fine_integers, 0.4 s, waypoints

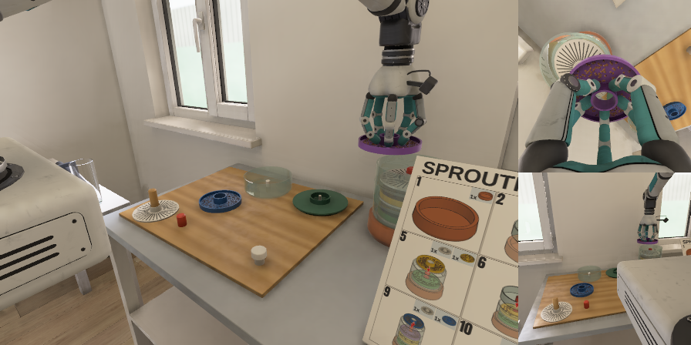R 750 -142 241, 0 0 -100, 0 100 0, 36, tips 0 -26 146, 23 -8 146, 15 20 146, -16 21 146, -25 -8 146. Base. Camera 81 -386 434, 67 64 -36, 67 -74 -6
74998,-14173,24138,10,-31374,-21,3560,0,-2553,14622,2332,-798,14629,1525,2044,14635,-1566,2120,14630,-2502,-830,14613,0,0,0

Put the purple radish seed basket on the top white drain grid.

78652,-18479,21510,-1,-31435,43,2066,0,-1471,14127,934,-309,13930,535,842,13935,-572,830,13927,-1009,-419,13913,-4,24,1
